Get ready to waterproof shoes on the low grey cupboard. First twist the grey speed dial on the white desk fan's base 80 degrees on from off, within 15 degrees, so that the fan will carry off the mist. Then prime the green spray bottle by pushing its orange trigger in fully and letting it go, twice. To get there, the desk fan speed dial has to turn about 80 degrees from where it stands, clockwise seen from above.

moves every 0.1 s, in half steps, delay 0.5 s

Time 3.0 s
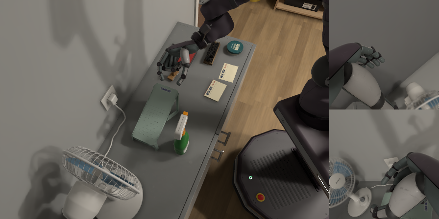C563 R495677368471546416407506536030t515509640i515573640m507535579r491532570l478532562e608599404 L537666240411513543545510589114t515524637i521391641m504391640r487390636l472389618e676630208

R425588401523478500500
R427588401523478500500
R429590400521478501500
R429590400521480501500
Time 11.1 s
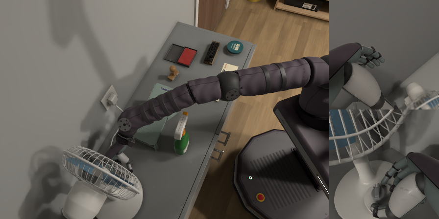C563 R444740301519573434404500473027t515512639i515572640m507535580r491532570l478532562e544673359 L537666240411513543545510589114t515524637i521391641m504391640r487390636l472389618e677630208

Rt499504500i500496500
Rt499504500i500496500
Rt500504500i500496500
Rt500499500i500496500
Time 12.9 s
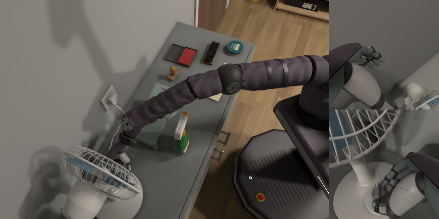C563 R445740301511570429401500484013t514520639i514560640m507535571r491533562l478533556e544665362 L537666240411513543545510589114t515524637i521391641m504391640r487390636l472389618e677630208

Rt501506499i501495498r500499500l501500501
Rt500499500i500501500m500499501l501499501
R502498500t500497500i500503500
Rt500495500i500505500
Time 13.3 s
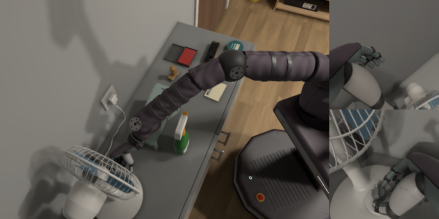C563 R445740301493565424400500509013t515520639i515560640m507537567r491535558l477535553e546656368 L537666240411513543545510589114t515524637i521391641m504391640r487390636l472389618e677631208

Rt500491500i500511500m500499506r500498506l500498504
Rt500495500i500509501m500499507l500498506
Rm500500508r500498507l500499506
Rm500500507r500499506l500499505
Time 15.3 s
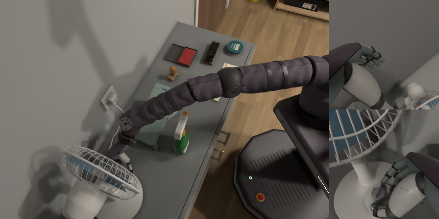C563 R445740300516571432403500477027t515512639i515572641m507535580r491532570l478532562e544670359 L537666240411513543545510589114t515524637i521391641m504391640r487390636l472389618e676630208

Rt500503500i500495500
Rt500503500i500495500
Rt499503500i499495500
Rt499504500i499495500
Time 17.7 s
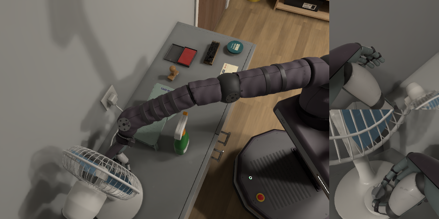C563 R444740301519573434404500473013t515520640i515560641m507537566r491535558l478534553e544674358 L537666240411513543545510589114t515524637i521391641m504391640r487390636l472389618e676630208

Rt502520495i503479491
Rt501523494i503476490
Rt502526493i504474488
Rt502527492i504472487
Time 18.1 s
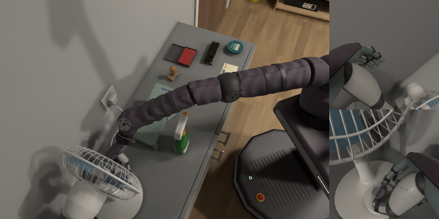C563 R445740301519573434404500473014t515520639i515560641m507538566r491536558l477535552e544673358 L537666240411513543545510589114t515524637i521391641m504391640r487390636l472389618e676630208

hold
hold
hold
Rt500525493i491471485
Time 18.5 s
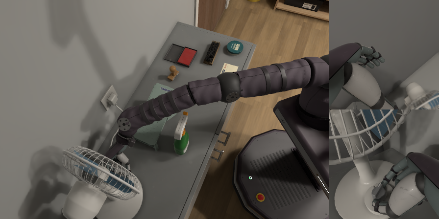C563 R445740301519573434404500473013t515521639i515560641m507538566r491536557l477536552e544673358 L537666240411513543545510589114t515524637i521391641m504391640r487390636l472389618e676630208

hold
R503496497497504503500t504524493i496471485
R503502505496512499500t507525493i504475489
R508502506491524498500t507528492i505474489
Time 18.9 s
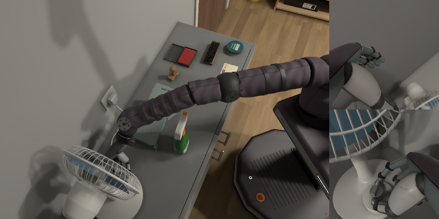C563 R445741302519573434404501474012t519522639i528559642m507538566r491536557l477536552e544673358 L537666240411513543545510589114t515524637i521391641m504391640r487390636l472389618e676630208

R510502506489534499500i505475489
R510502506487542497500
R512502505489546499500i503474488
R511500503489542499500
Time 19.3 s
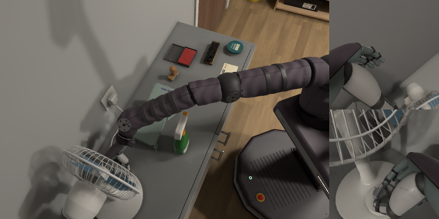C563 R445740300518573434404500473013t514520639i514559640m507538566r491536557l477536552e544673358 L538666240411513543545510589114t515524637i521391641m504391640r487390636l472389618e677630208

R511500501492534500500
R508498500496524499500
hold
hold
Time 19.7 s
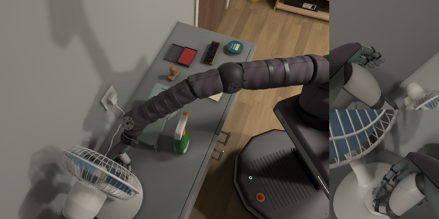C563 R445740300510569429401499485013t515521639i516559640m507538566r491536557l477536552e545663362 L537666240411513543545510589114t515524637i521391641m504391640r487390636l472389618e676630208

hold
hold
Rt506527492i499473487
hold
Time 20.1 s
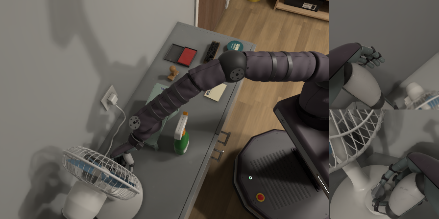C563 R445740301493565424400500509013t516521639i519559640m507538566r491536557l477536552e546656367 L537666240411513543545510589114t515524637i521391641m504391640r487390636l472389618e676630208

hold
Ri505475490
hold
hold
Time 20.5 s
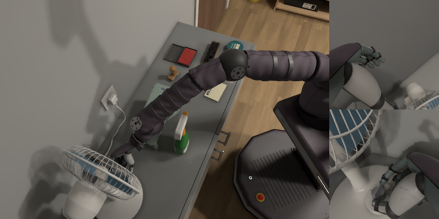C563 R445740301492565425401500511013t516521639i520559640m507538566r491536557l477536552e546655367 L537666240411513543545510589114t515524637i521391641m504391640r487390636l472389618e676630208

Ri502474488
hold
hold
hold
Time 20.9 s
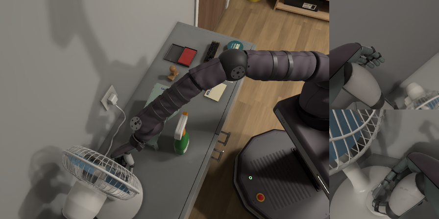C563 R445740300491565425401500511013t515520639i514559640m507538566r491536557l477536552e546655367 L537666240411513543545510589114t515524637i521391641m504391640r487390636l472389618e677630208

hold
hold
hold
hold
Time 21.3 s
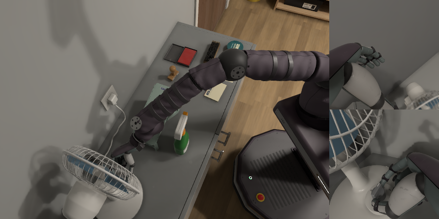C563 R445740301491565425401500511013t517521639i519559640m507538566r491536557l477536552e546655367 L537666240411513543545510589114t515524637i521391641m504391640r487390636l472389618e676630208

hold
Rt506528492i499473487
hold
hold
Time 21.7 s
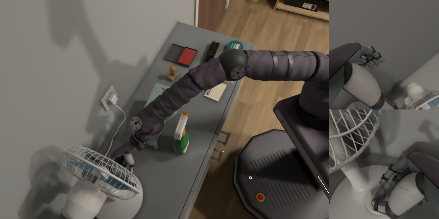C563 R445740301492565425401500511013t517521639i520559641m507538566r491536557l477536552e546655367 L537666240411513543545510589114t515524637i521391641m504391640r487390636l472389618e676630208

Rt508528492i503475489
hold
hold
hold
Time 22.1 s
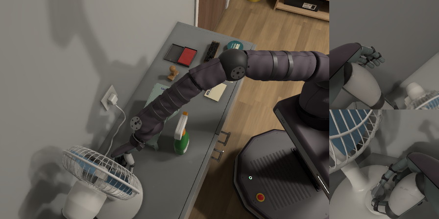C563 R445740301492565425401500511013t517521639i518559640m507538566r491536557l477536552e546655367 L537666240411513543545510589114t515524637i521391641m504391640r487390636l472389618e677630208

hold
hold
hold
hold
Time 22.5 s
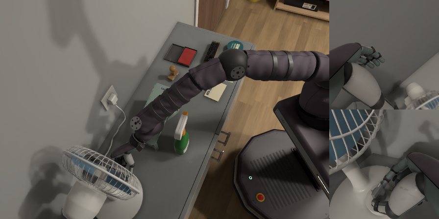C563 R445740301491565425401500511013t517520639i516559640m507538566r491536557l477536552e546655367 L537666240411513543545510589114t515524637i521391641m504391640r487390636l472389618e677630208

hold
hold
hold
hold
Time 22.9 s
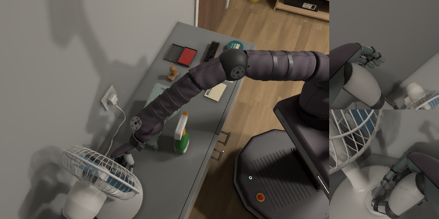C563 R445740301491565425401500511013t517520639i516559640m507538566r491536557l477536552e546655367 L537666240411513543545510589114t515524637i521391641m504391640r487390636l472389618e676630208

hold
hold
Rt506528491
hold
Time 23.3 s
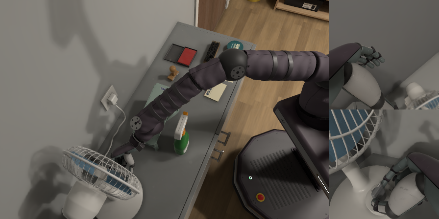C563 R445740301491565425401500511013t517520639i516559640m507538566r491536557l477536552e546655367 L537666240411513543545510589114t515524637i521391641m504391640r487390636l472389618e676630208

hold
hold
hold
hold
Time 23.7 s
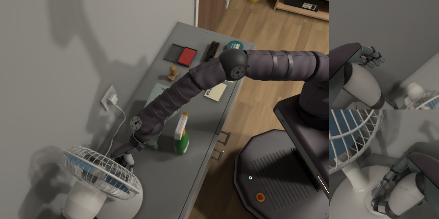C563 R445740301491565425401500511013t517520639i516559640m507538566r491536557l477536552e546655367 L537666240411513543545510589114t515524637i521391641m504391640r487390636l472389618e676630208

hold
hold
hold
hold
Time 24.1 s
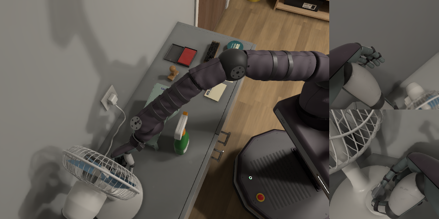C563 R445740301491565425401500511013t517521639i516559640m507538566r491536557l477536552e546655367 L537666240411513543545510589114t515524637i521391641m504391640r487390636l472389618e676630208

hold
hold
hold
hold
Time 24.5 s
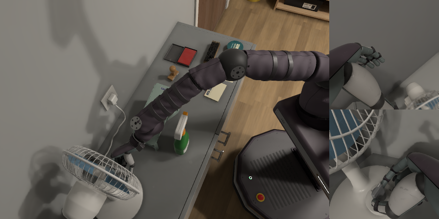C563 R445740301491565425401500511013t517521639i516559640m507538566r491536557l477536552e546655367 L537666240411513543545510589114t515524637i521391641m504391640r487390636l472389618e676630208

hold
hold
hold
hold
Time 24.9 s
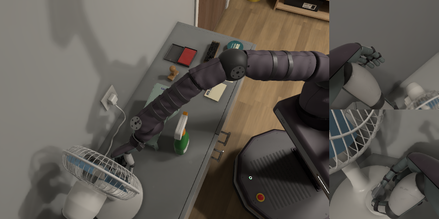C563 R445740301491565425401500511013t517521639i516559640m507538566r491536557l477536552e546655367 L537666240411513543545510589114t515524637i521391641m504391640r487390636l472389618e676630208

hold
hold
hold
hold
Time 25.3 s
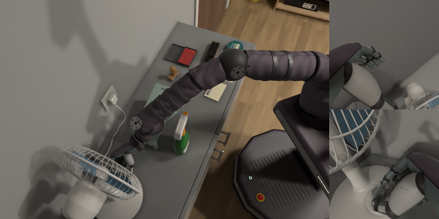C563 R445740301491565425401500511013t517521639i516559640m507538566r491536557l477536552e546655367 L537666240411513543545510589114t515524637i521391641m504391640r487390636l472389618e676630208

hold
hold
hold
hold
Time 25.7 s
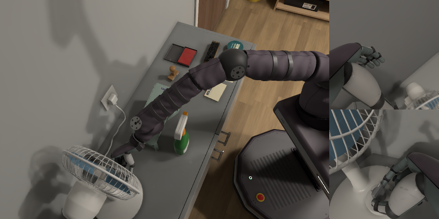C563 R445740301491565425401500511013t517521639i516559640m507538566r491536557l477536552e546655367 L537666240411513543545510589114t515524637i521391641m504391640r487390636l472389618e676630208

hold
hold
hold
hold
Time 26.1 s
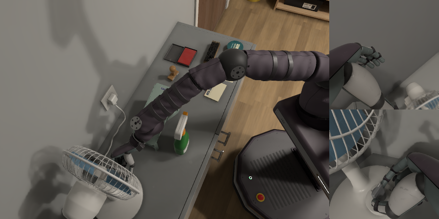C563 R445740301491565425401500511013t517521639i516559640m507538566r491536557l477536552e546655367 L537666240411513543545510589114t515524637i521391641m504391640r487390636l472389618e676630208

hold
hold
hold
hold
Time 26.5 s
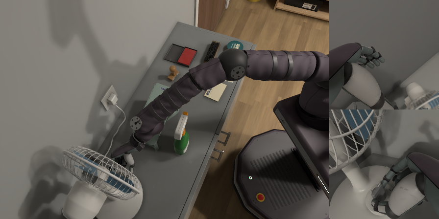C563 R445740301491565425401500511013t517521639i516559640m507538566r491536557l477536552e546655367 L537666240411513543545510589114t515524637i521391641m504391640r487390636l472389618e676630208

hold
hold
hold
hold
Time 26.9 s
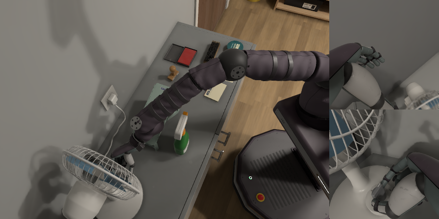C563 R445740301491565425401500511013t517521639i516559640m507538566r491536557l477536552e546655367 L537666240411513543545510589114t515524637i521391641m504391640r487390636l472389618e676630208

Rt505528491
hold
hold
hold
